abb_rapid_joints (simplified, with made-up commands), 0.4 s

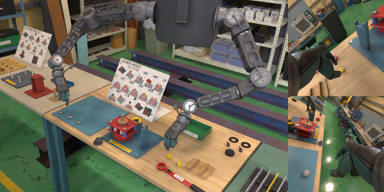R joints 8 81 -37 81 127 -43 -78, 436 -530 174, 0 0 -100, 70 72 0, 26, tips 15 18 124, 15 76 125, 6 43 74, -10 40 66. L joints 33 37 -79 97 9 -48 57, 446 79 59, -1 0 -100, -92 39 1, 13, tips 15 -27 124, 15 -66 125, 6 -43 74, -10 -40 67. Torso joints 607. Base. Camera 1581 371 947, -83 -32 -46, -37 93 2
T_ROB_R: MoveAbsJ [7.8,80.6,-37.1,81.0,127.4,-42.5,-77.5], v10, fine, tool0;
T_ROB_R: g_MoveTo 26.4;
T_ROB_R: Set_thumb [15.0,18.2,124.2];
T_ROB_R: Set_index [15.4,75.6,124.9];
T_ROB_R: Set_middle [6.4,43.5,74.5];
T_ROB_R: Set_ring [-10.0,40.2,65.9];
T_ROB_L: MoveAbsJ [32.8,36.9,-79.1,97.3,9.4,-47.8,57.4], v10, fine, tool0;
T_ROB_L: g_MoveTo 12.5;
T_ROB_L: Set_thumb [15.1,-27.4,124.1];
T_ROB_L: Set_index [14.8,-66.5,125.1];
T_ROB_L: Set_middle [6.2,-43.3,74.4];
T_ROB_L: Set_ring [-10.0,-39.9,66.6];
Set_torso [607.0];
Set_base [0.0,0.0,0.0];

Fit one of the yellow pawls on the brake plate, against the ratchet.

T_ROB_R: MoveAbsJ [7.8,80.7,-37.1,81.0,127.4,-42.5,-77.5], v10, fine, tool0;
T_ROB_R: g_MoveTo 26.8;
T_ROB_R: Set_thumb [15.0,18.1,124.3];
T_ROB_R: Set_index [15.4,76.2,124.8];
T_ROB_R: Set_middle [6.4,43.5,74.6];
T_ROB_R: Set_ring [-10.1,40.0,65.8];
T_ROB_L: MoveAbsJ [32.2,36.3,-79.1,96.0,8.5,-46.9,57.7], v20, fine, tool0;
T_ROB_L: Set_thumb [15.3,-27.2,124.1];
T_ROB_L: Set_index [15.0,-66.8,125.0];
T_ROB_L: Set_middle [5.9,-43.5,73.9];
T_ROB_L: Set_ring [-10.0,-39.9,66.8];
